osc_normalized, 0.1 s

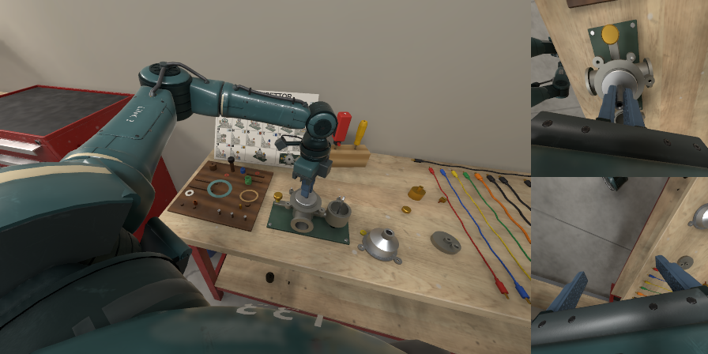R 362 -318 1101, -1 0 -100, 50 87 0, 110. L 473 198 940, 0 -1 -100, 100 3 0, 13. Base. Head 38 42. Camera 96 51 1333, 59 46 -66, 61 -79 0

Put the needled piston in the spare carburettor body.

[0.000, 0.000, 0.000, 0.000, 0.000, 0.000, -1.00, 0.002, -0.005, -0.005, -0.006, -0.002, 0.000, 0.49, 0.000, 0.000, 0.000, 0.000, 0.000]
